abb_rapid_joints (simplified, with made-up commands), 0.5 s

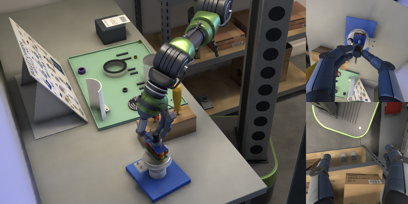R joints 20 -11 38 -22 -58 -30, 116 -246 656, 6 15 -99, 91 40 12, 126, tips 0 -75 146, 12 74 147, -12 74 147. L joints 66 22 78 18 -67 149, 341 730 1041, -3 -3 -100, 79 61 -5, 19, tips 0 19 145, 12 -17 146, -12 -17 147. Torso joints 839. Base. Camera 298 1639 1902, 4 -77 -63, -100 -1 -4
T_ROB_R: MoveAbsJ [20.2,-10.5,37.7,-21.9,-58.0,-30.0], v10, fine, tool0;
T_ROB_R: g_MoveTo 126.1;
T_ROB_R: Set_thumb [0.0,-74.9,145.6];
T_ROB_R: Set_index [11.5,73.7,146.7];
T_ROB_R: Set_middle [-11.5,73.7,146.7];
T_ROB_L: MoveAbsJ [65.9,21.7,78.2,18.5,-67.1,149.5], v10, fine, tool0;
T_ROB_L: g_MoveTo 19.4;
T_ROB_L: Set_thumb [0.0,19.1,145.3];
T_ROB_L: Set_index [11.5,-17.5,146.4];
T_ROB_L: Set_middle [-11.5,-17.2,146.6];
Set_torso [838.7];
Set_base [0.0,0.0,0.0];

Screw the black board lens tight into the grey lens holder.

T_ROB_R: MoveAbsJ [19.9,-10.5,37.8,-21.8,-58.1,-29.9], v10, fine, tool0;
T_ROB_R: Set_index [11.5,73.6,146.8];
T_ROB_R: Set_middle [-11.5,73.6,146.8];
T_ROB_L: MoveAbsJ [67.9,24.1,74.4,30.5,-75.2,126.2], v100, fine, tool0;
T_ROB_L: g_MoveTo 8.0;
T_ROB_L: Set_thumb [0.0,13.1,144.5];
T_ROB_L: Set_index [11.5,-12.8,145.6];
T_ROB_L: Set_middle [-11.5,-11.2,145.7];
Set_base [0.1,0.1,0.0];
